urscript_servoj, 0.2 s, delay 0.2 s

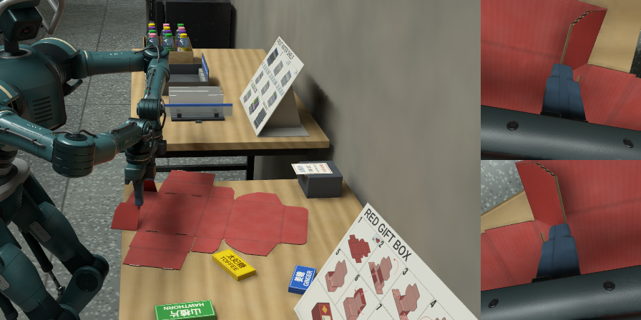R joints 87 28 -99 110 84 -82 81, 389 -69 855, 0 -1 -100, -3 100 -1, 0. L joints 91 32 -104 115 85 -78 84, 380 90 856, 0 0 -100, -2 100 0, 0. Torso joints 352. Base. Camera 842 -1582 1682, -11 91 -41, 99 13 4
servoj([1.5143, 0.4933, -1.7196, 1.9217, 1.4648, -1.4313, 1.4146]) # right
rq_move(255) # right
servoj([1.5927, 0.5655, -1.8071, 1.9999, 1.4898, -1.3540, 1.4650]) # left
rq_move(255) # left
set_torso([0.352])
set_base([0.000, 0.000, 0.0000])

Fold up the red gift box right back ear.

servoj([1.5585, 0.5757, -1.6770, 1.6902, 1.5472, -1.4699, 1.0911]) # right
rq_move(254) # right
servoj([1.6306, 0.4837, -1.7708, 1.6059, 1.6179, -1.3929, 1.1371]) # left
set_base([0.000, 0.000, -0.0001])
